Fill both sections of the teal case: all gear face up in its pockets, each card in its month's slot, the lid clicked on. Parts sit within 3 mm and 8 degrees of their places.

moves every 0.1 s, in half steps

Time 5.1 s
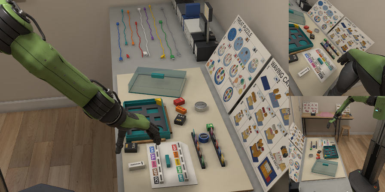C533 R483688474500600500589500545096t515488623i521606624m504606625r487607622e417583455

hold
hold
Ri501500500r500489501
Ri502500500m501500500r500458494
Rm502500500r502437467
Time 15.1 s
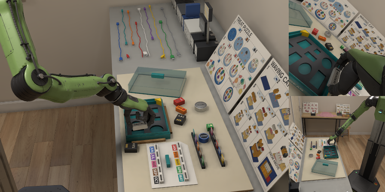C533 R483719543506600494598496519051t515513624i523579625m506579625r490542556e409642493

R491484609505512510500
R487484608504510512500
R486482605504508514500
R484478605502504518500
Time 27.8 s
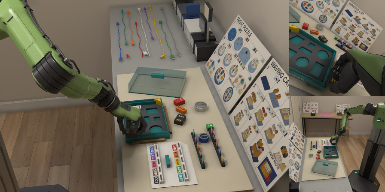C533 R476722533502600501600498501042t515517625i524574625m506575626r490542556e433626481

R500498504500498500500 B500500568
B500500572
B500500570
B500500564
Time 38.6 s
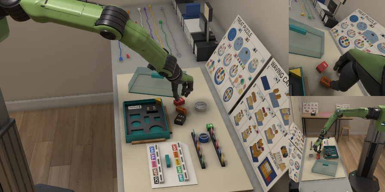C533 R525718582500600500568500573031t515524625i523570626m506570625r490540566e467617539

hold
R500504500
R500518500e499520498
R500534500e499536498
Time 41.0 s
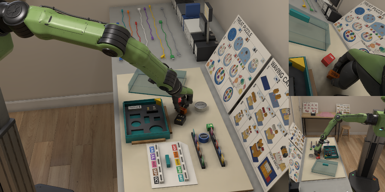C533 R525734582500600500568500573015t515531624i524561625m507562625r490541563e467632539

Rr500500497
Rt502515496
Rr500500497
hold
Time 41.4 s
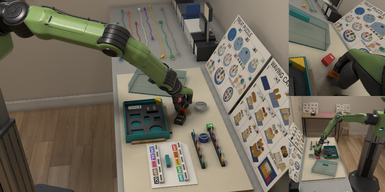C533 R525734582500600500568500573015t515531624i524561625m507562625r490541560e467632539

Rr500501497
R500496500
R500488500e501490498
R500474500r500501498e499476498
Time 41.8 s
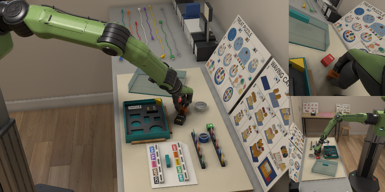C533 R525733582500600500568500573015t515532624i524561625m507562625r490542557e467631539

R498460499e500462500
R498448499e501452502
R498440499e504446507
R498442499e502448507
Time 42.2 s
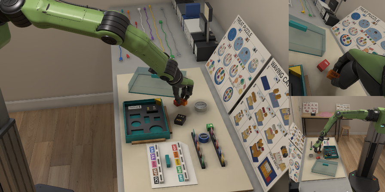C533 R526721583499600499568501573015t515532624i524561625m507562625r490542556e468622540

R496448499501500498500t503515496r500501500e500454500
R494450498e500456500
R494448498e500454500
R494448498e500454500
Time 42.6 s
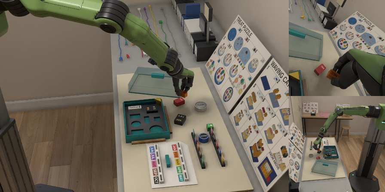C533 R526711583499600500568501573015t516532625i524561625m507562625r490543556e468612540

R494448498e500454500
R495450496e500454500
R497452497e499456498
R497460497e496462493
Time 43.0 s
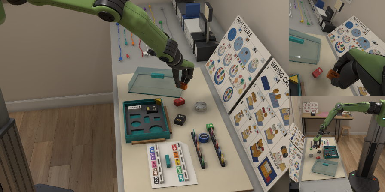C533 R526702582500600500568501573015t516532625i524561625m507562625r490543556e467602539

R496474499e498474493
hold
hold
R501500502
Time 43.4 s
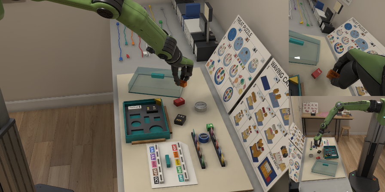C533 R525700582500600500568500573015t516532625i524561625m507562625r490543556e467599539

hold
hold
R476524489502514501500
R454550478504528499500
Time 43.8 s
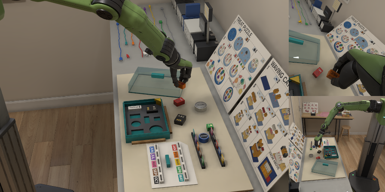C533 R522703581500600501573500569015t516532625i524561625m507562625r490543556e467599538

R439562474504534499500
R437558473502536499500
R437552473502536501500
R438546475502536501500
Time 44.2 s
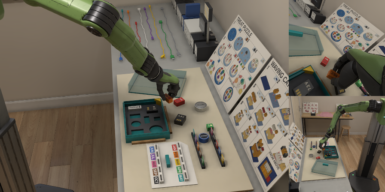C533 R509715575501600503588498548015t516532625i524561625m507562625r490543556e460609528

R438542476500536500500
R439538474498536499500
R438534471498536501500
R439532474498534501500
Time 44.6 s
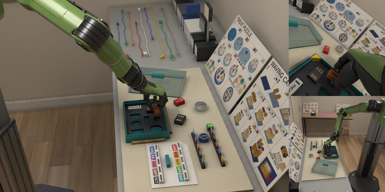C533 R497723570501600502597498523015t516532625i524561625m507562625r490543556e453618521

R448524478498528501500
R461518484498522501500
R476510491498514501500
R489504495
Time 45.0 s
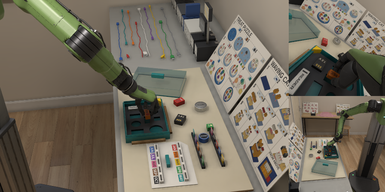C533 R490726567501600500600499509015t516532625i524561625m507562625r490543556e447624517

R497500497500502500500
hold
hold
R498510499
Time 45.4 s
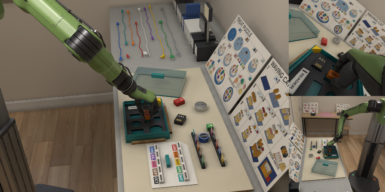C533 R489727567501600500600499509015t516532625i524561625m507562625r490543556e447624517

R498522501499498502500
R498524501
R500518500
R500512500
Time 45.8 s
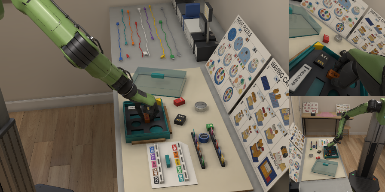C533 R489731567500600500600500509015t516532625i524561625m507562625r490543556e443629517

R499508502500500500500
hold
R500502500
hold
hold
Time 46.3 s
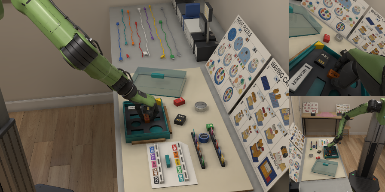C533 R489732567500600500600500509015t516532625i524562625m507562625r490543556e443631517

R500500500
hold
hold
hold
R500500500
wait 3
Rt502511497i499494499m499496499
Rt501503499i500498499m500499499
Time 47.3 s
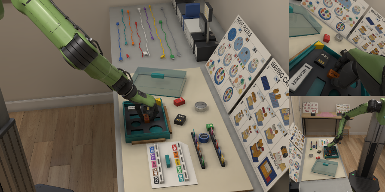C533 R489732567500600500600500509015t516532625i524562626m507563625r490543556e443631517

Rt500499500i500501500m500501500
Rt500498500i500502500m500502500
Rt500497500i500503500m500503500
Rt500496500i500504500m500504500
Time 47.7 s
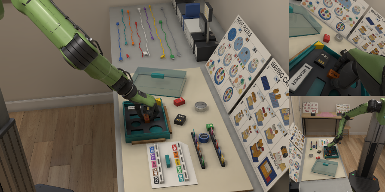C533 R489732567500600500600500509020t516529625i524564626m507565625r490543556e443631517

Rm500502500
Rt500497500
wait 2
Rt500501500
Rt500501500
Ri500501500
R499496502t500495500i500506500m500504500r500499503
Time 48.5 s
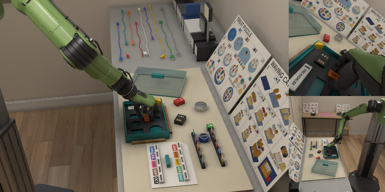C533 R489732567500600500600500509026t516526625i524567626m507567625r490543556e443631517

R501482504499504498500t499491500i499508500m500507500r500498506
R502470509496510493500t499494500i499505500r500497507
R502468521495518490500r500498506
R502474536495528488500
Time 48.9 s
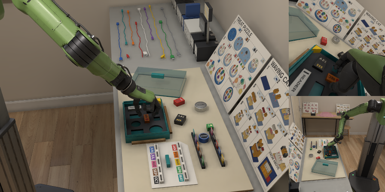C533 R490727569504600498600496502039t515519625i523574626m507574625r490540563e444629518

R500482548499534489500r500500502
R501486554502536492500
R500488556506536495500r500500501
R498490556505536497500
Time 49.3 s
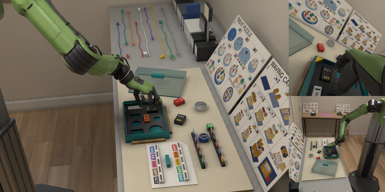C533 R490724580509600497597490477040t515519625i523574626m507574625r490540565e441640526

R496494557504536499500
R495494559504536501500
R493496560503536503500
R491496558503534505500
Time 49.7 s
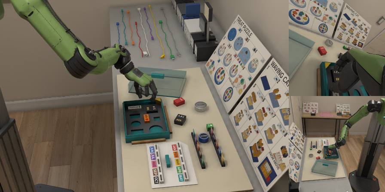C533 R489723592508600498587492452040t515519625i523574626m507574625r490540566e437651540

R490496549502528507500
R492496535501520504500
R494498519501512504500
R498500508
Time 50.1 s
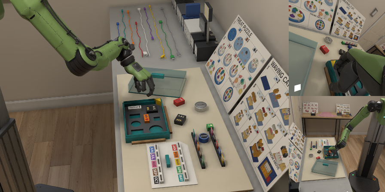C533 R487722600503600498579496439040t515519625i523574626m507574625r490540566e435656551

R499500502500502500500
hold
hold
hold
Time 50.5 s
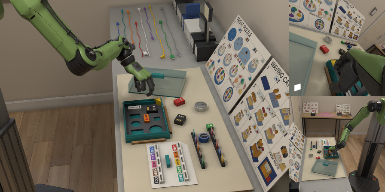C533 R487722600503600498578496438040t515519625i523574626m507574625r490540566e435656552

B503500497
B512500490
B525500480
R501502502 B537499470
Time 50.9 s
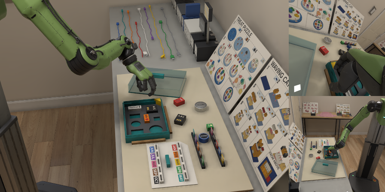C533 R489722600503600498577496436040t515519625i523574626m507574625r490540566e436656554

B547498462
B556498455
B563497451
B566497447
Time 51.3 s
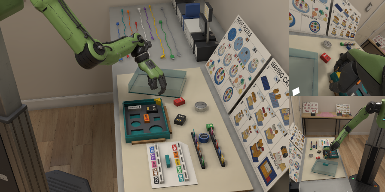C533 R500722603503600497568496427040t515519625i523574626m507574625r490540566e442656563

B567497446
B567497448
B563497450
B557497454
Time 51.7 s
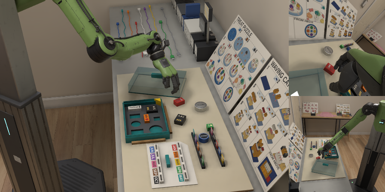C533 R517722604502600497554496416040t515519625i523574626m507574625r490540566e451656573

B550498460
B540498469
B528499479
B516499489
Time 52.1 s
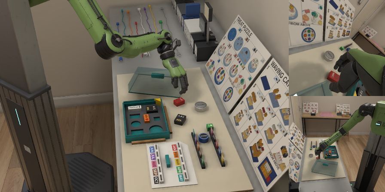C533 R525723604502600496547496412040t515519625i523574626m507574625r490540566e458656579

R496496498 B505500494
B500500487
R498498498 B499500478
B500500478
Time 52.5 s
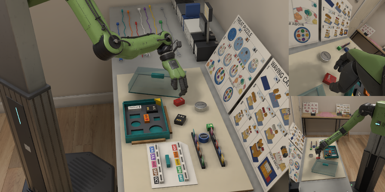C533 R524722599502600497544496410040t515519625i523574626m507574625r490540566e457656577

hold
hold
hold
hold
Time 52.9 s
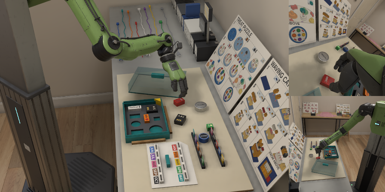C533 R524722596502600497542496410040t515519625i523574626m507574625r490540566e456656575

hold
hold
hold
hold
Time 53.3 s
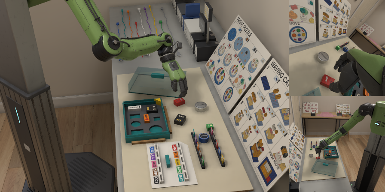C533 R524722596502600497543496410040t515519625i523574626m507574625r490540566e456656575

R500516502502492502500
R503532504505486503500
R502540502505486503500
R502534502505490503500
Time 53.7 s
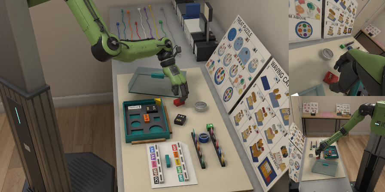C533 R524728597500600500550500413040t515519625i523574626m507574625r490540566e455657576

R500528502504494501500
R500520502
R500514500502500502500
R500510500
